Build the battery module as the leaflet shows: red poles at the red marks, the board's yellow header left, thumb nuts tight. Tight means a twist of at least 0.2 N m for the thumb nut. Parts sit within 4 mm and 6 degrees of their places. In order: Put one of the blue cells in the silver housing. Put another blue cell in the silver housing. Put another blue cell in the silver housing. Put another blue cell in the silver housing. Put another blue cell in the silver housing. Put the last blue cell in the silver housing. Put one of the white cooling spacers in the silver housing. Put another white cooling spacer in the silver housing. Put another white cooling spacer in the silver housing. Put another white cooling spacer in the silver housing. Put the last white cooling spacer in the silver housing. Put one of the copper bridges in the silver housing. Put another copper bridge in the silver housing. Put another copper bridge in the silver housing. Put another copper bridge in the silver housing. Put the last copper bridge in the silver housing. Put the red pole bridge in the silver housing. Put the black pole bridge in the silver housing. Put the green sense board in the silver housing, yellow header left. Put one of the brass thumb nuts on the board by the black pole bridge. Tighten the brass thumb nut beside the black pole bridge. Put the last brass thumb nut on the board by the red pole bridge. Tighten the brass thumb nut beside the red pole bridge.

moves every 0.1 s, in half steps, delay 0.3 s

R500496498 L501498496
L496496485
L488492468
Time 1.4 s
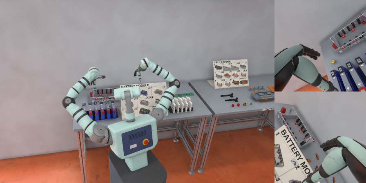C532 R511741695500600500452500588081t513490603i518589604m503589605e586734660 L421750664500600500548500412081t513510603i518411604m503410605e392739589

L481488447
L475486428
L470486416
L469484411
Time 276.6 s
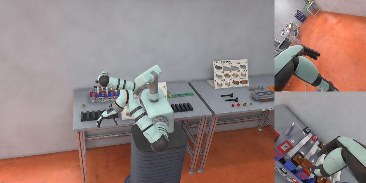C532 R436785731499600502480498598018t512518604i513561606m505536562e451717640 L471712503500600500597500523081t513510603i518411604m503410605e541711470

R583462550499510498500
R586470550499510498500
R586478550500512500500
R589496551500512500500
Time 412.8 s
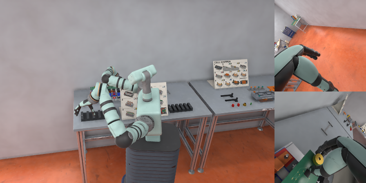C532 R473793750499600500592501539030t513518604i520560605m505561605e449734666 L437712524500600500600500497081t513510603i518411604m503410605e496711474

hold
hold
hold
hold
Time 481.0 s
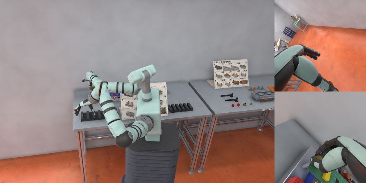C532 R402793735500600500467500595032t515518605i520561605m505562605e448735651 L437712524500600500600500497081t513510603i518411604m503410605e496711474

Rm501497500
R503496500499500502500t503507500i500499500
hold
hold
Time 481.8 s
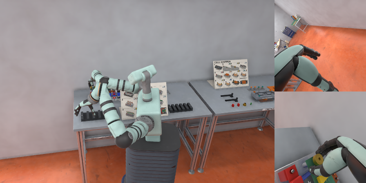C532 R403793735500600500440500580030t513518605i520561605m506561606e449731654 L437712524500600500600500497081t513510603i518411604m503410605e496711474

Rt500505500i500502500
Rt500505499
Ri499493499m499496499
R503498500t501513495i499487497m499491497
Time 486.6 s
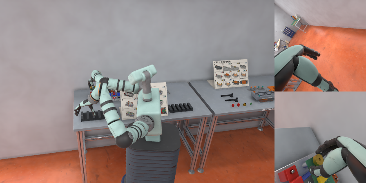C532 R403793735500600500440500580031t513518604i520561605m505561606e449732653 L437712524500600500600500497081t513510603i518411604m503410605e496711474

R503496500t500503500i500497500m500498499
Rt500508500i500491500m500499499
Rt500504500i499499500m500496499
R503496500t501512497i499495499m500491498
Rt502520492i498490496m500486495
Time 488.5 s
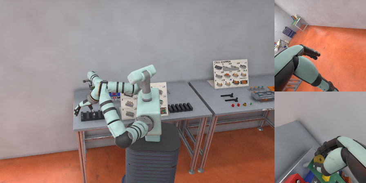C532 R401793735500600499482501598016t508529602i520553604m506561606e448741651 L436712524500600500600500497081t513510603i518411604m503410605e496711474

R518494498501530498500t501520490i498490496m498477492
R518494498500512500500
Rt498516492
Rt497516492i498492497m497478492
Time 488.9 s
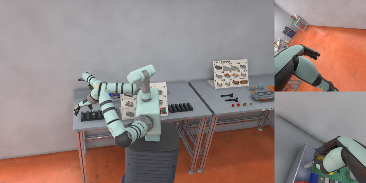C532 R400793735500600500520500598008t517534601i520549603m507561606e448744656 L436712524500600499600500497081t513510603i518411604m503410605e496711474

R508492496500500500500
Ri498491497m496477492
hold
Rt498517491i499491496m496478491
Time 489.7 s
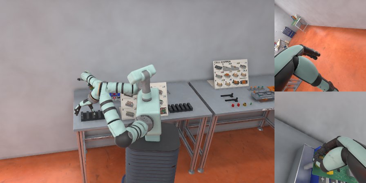C532 R400793736499600501521500598001t519538600i520546603m508558606e448744658 L436712525500600499600500497081t513510603i518411604m503410605e496711474

Rt493478504i501513501m499503498
Rt492476504i501513501
Rt492480502i500510501m498501499
Rt497493500i500505500
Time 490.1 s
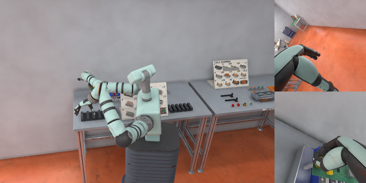C532 R400793736499600500522500598007t520535601i519551605m507559606e448744658 L437712525500600499600500497081t513510603i518411604m503410605e496711474

Rt500501500i500501500m498498499
Ri500498500
Rm499497499
hold
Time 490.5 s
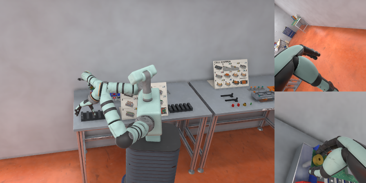C532 R401792735499600500522500598036t511514605i520563605m505563605e448744658 L437712524500600500600500497081t513510603i518411604m503410605e496711474

Rm500497500
Rm500496500
R506496499
R511498498500502500500
R514490498m500496500
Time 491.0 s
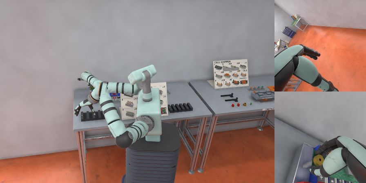C532 R401793735499600500522500598031t512518605i520561606m505563605e448744658 L437712524500600500600500497081t513510603i518411604m503410605e496711474

R508470499
R504448501
R504430501m501499500
R504418501m501501500
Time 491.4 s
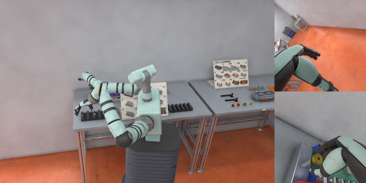C532 R402791735499600500523500597031t512518605i520561606m505560606e448742656 L437712524500600500600500497081t513510603i518411604m503410605e496711474

R503410500498500499500m501502500
R502414501m500502500e509446519
R503430502
R504452501
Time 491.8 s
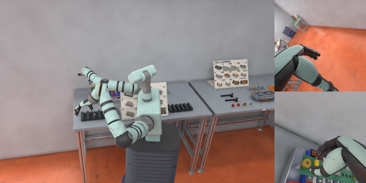C532 R402775735500600500523500597029t512518605i520561606m505559605e449733657 L437712524500600500600500497081t513510603i518411604m503410605e496711474

R503478500
hold
R502498501
R503498502
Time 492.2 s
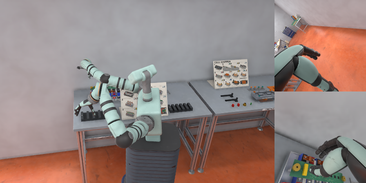C532 R403762735500600500523500597030t512518605i520561606m505560605e450726659 L437712524500600500600500497081t513510603i518411604m503410605e496711474

R504504501500496500500
R504518501500484500500
R502532501500472500500
R502538501500462500500
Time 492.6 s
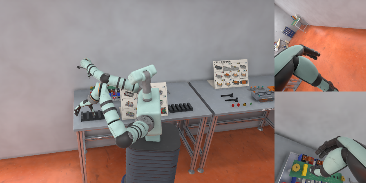C532 R402762735500600500522500597030t512518605i520561606m505560605e450727659 L437712524500600500600500497081t513510603i518411604m503410605e496711474

R502540501499454502500
R503540502500450503500
R503540502502446501500e501496488
R503540502501446498500
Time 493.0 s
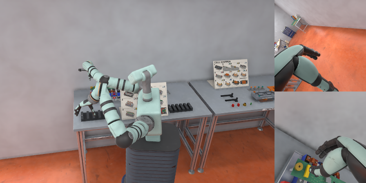C532 R402770735500600499498501600030t512518605i520561606m505560605e449730653 L437712524500600500600500497081t513510603i518411604m503410605e496711474

R503542502500448500500
R503546502500452500500
R503544502500464500500
R503538502500482500500
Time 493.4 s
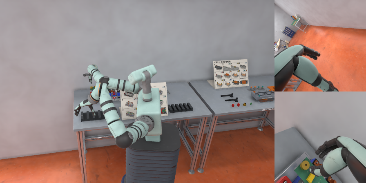C532 R402780735500600500459500591030t512518605i520561606m505561605e449729652 L437712524500600500600500497081t513510603i518411604m503410605e496711474

R503530502
R502524501
R502516501
R503506500
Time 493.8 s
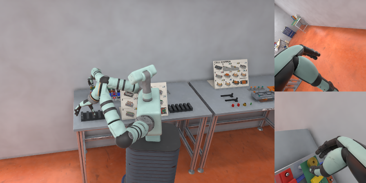C532 R402790736500600500440500580030t512518605i520561606m505561605e449731654 L437712524500600500600500497081t513510603i518411604m503410605e496711474

hold
hold
hold
hold
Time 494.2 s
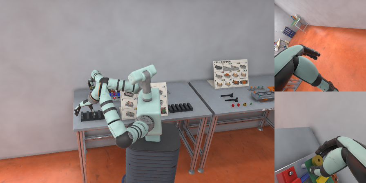C532 R402793736500600500440500580030t512518605i520561606m505561605e449732654 L437712524500600500600500497081t513510603i518411604m503410605e496711474

R502498501
R499498502
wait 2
R506498499t500503500i500497500m500497500
R507498497t500505500i500494500m500495500
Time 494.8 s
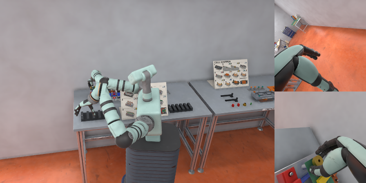C532 R402793736500600500440500580030t512518605i520561606m505561605e449733655 L437712524500600500600500497081t513510603i518411604m503410605e496711474

R506496499t500505500i500494500m500495500
R504496501500502500500t500505500i500494500m500499500
R503498500500520500500t500505500i500499499
R503498500500540500500t501500500i500497499m500498499
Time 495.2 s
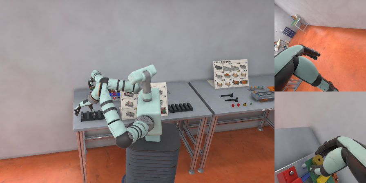C532 R402793735500600500440500580023t512522605i520557606m505558606e449732654 L437712524500600500600500497081t513510603i518411604m503410605e496711474

R503496500500546500500t501511497i499492498m500492497
R504496501500548500500t503522492i498486496m499486495
R504498501500548500500t504530486i497482494m499482492
R504496501500546500500m499482492
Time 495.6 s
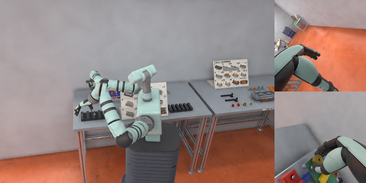C532 R402793735500600500461500592020t513524605i521555605m506558606e448737652 L437712524500600500600500497081t513510603i518411604m503410605e496711474

R504496501502528501500t506529487m499482492
Rm499481492
R507496500500502500500t509529487
Rt510528488m500482493
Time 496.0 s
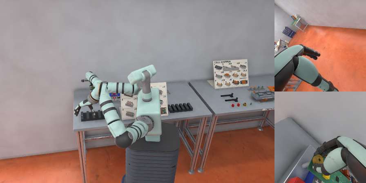C532 R402793736500600500491500600016t509526604i521552605m505557605e448742652 L437712524500600500600500497081t513510603i518411604m503410605e496711474

Rt510526489i496487495m500483493
R507496500498502499500t510524490m499484494
R506496499498512499500t509523491i496488496m499485494
R504496498500522500500t509522491i497488496
R506496499500528500500t505520492
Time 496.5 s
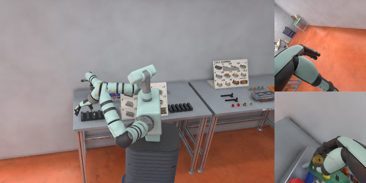C532 R402793736500600500492500600017t509525604i521553605m506557606e448742652 L437712524500600500600500497081t513510603i518411604m503410605e496711474

R507496497500526500500t503521492
R508496499500516500500t503521491m498483493
hold
Rt498517492
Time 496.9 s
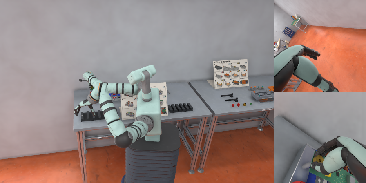C532 R401793736500600501510499599012t517529603i520550605m506558606e448744655 L437712524500600500600500497081t513510603i518411604m503410605e496711474

hold
Rt498518493i498490496m499482492
Rt497519492m500481492
Rt497520492
Rt497519492
Rt496518492i498491496m498482492
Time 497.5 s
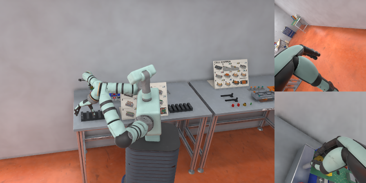C532 R401793736500600501512499599011t517530603i520549605m505557606e448744655 L436712524500600500600500497081t513510603i518411604m503410605e496711474

Rt495517493i498492497m497484493
Rt495516493i498493497
Rt495516494
Rm499483493
hold
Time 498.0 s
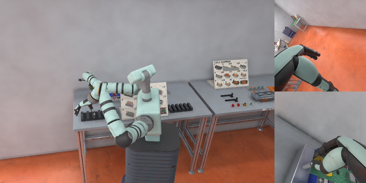C532 R401793736500600501512499599012t517529603i521549605m506557606e448744655 L436712524500600500600500497081t513510603i518411604m503410605e496711474

R507494497500500500500t495517493m500483492
hold
hold
hold
Rt497516494i499494498m499484493
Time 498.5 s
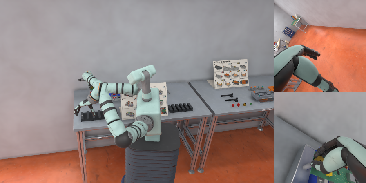C532 R401793736500600501512499599012t516529603i520549604m506557606e448744655 L437712524500600500600500497081t513510603i518411604m503410605e496711474

Rt497508497i499497499m499492497
Rt500499500i500501500m500500501
Rm500501500
Rt500498500i500501500m500501500
R506496499t499498500i500501500m500501499
Rt499497500i500502499m500502499
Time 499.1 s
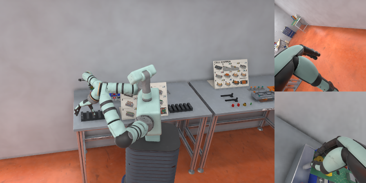C532 R401793736500600501512499599014t517528604i520551605m506559606e448744655 L437712524500600500600500497081t513510603i518411604m503410605e496711474

Rt497492501i500507500m500505499
Rt497492501i500509500m500504499
Ri499509501m499501500
Rt498497500i499504500m499497500
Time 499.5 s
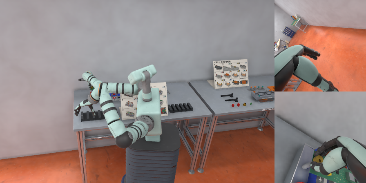C532 R401793736500600501512499599021t516524604i521555604m506562606e448744656 L437712524500600500600500497081t513510603i518411604m503410605e496711474

Ri499500500
hold
hold
hold
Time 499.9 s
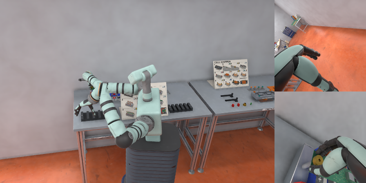C532 R401793736500600501512499599031t513518604i520562605m505562605e448744656 L437712524500600500600500497081t513510603i518411604m503410605e496711474

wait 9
R504498498497472500500
R508498496497444500500
R508498496500436500500
R506496499500434500500
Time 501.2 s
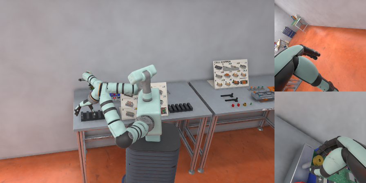C532 R401793735500600500503500600030t513518604i520561605m505561605e448743654 L437712524500600500600500497081t513510603i518411604m503410605e496711474

R504496501500434500500m501499500e503456510
R506498502502438501500
R506498502500462500500
R504498501500486500500
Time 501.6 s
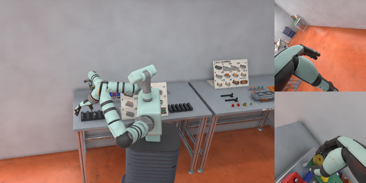C532 R402793735500600500455500589030t513518604i520561605m505562605e448736652 L437712524500600500600500497081t513510603i518411604m503410605e496711474

hold
hold
hold
R502496501
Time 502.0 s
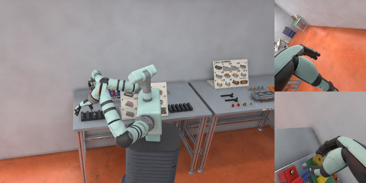C532 R402793735499600500440499580030t513518604i520561605m506561605e449733653 L437712524500600500600500497081t513510603i518411604m503410605e496711474

Rt500505500i500496500
R503498500t500510500i500490500
Rt500504499i500499500m499497499
Rt501511497i499496499m499492498
R504498501t502519492i499492497m499487495
hold
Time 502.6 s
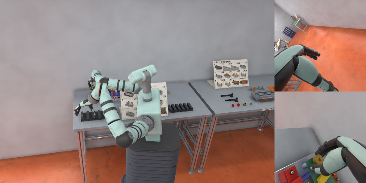C532 R402793735499600500440500580021t513525604i520556606m506561605e449733653 L437712524500600500600500497081t513510603i518411604m503410605e496711474

Rt501516494i499491498m500487496
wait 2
Rt501519493i499491497m499486495
R503496500498522499500t501522491i498489496m499484494
R503496500498564499500t501524489i498488496m499483493
R503498500498592499500t502524489
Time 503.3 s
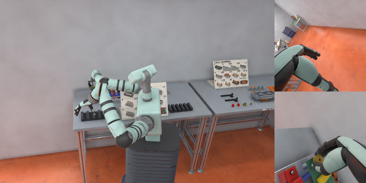C532 R402793735499600500440499580017t514527603i520555605m505558605e449733653 L437712524500600500600500497081t513510603i518411604m503410605e496711474

R503498500500602500500
R506496502503592500500t508526488i498489496m500478491
R513496502502554497500t505522490m499476490
R517496500501518498500t502519491m498474489
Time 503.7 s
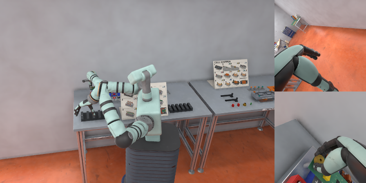C532 R400793735499600498496501600013t511531602i520551604m505561606e448741653 L436712524500600500600500497081t513510603i518411604m503410605e496711474

Rt499517491i499493497m497479492
hold
R508492496500500500500
R508492496
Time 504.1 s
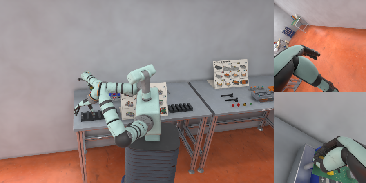C532 R400793736500600500518500598002t519538600i519547602m505559605e448743656 L436712525500600499600500497081t513510603i518411604m503410605e496711474

Rt498516491i499492497m496480492
hold
hold
Rt497514493i498494498m498482493
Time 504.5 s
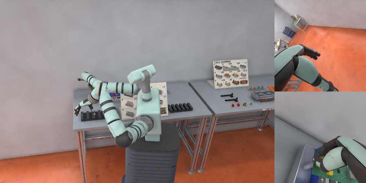C532 R400793736500600500517500598001t519538600i519547602m508558606e448744657 L437712525500600499600500497081t513510603i518411604m503410605e496711474

Rt496502499i499501500m499488496
Rt494487503i500510502m499498498
Rt494480504i501514502m499502499
Rt493479504i501514502m499502499
Rt493482502m499501499
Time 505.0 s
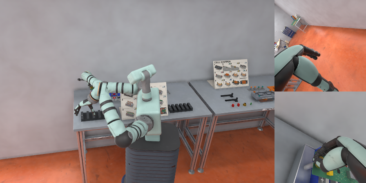C532 R400793736500600500517500598003t519537601i519547603m507559606e448744657 L436712524500600499600500497081t513510603i518411604m503410605e496711474

Rt498493500i500503500
Rt500499500
Rt501503500i500499500m499498499
hold
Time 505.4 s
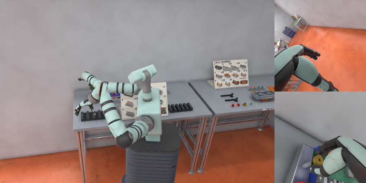C532 R401792735500600500518500598034t512516605i520562605m506563605e448744657 L437712524499600500600501497081t513510603i518411604m503410605e496711474

Rm500498500
Rm500498500
Rm501497500
R504490501500502500500t500498500i500502500m500499500
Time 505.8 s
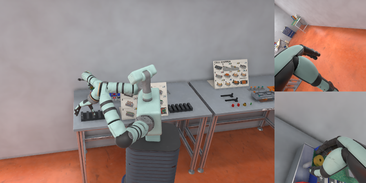C532 R401793735500600500518500598032t512517604i520561605m505562605e448744657 L437712524500600500600500497081t513510603i518411604m503410605e496711474

R510472500
R511452498500502500500
R508432499m501500500
R504416501m501501500
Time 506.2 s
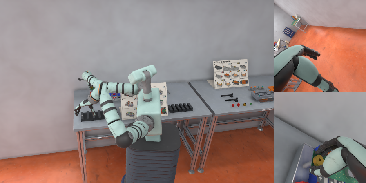C532 R401791735500600500519500598032t512517604i520562605m505562605e448742656 L437712524500600500600500497081t513510603i518411604m503410605e496711474

R502406501
R503410502m500501500e507444517
R504426501e508454513
R504448501
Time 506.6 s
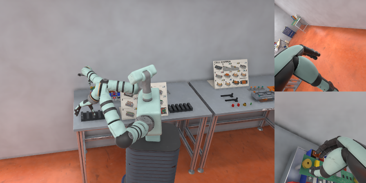C532 R402775735500600500520500598034t512516604i520563605m506562605e449733657 L437712524500600500600500497081t513510603i518411604m503410605e496711474

hold
R502494501
R502498501
hold
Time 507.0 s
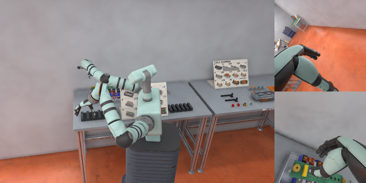C532 R402762735500600500520500598034t512516604i520563605m506562605e450726658 L437712524500600500600500497081t513510603i518411604m503410605e496711474

hold
hold
hold
hold
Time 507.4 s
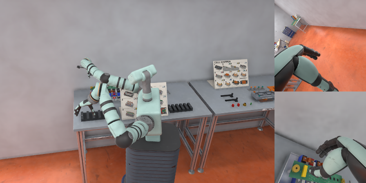C532 R402762735500600500520500598034t512516604i520563605m506562605e450726659 L437712524500600500600500497081t513510603i518411604m503410605e496711474

hold
hold
hold
hold
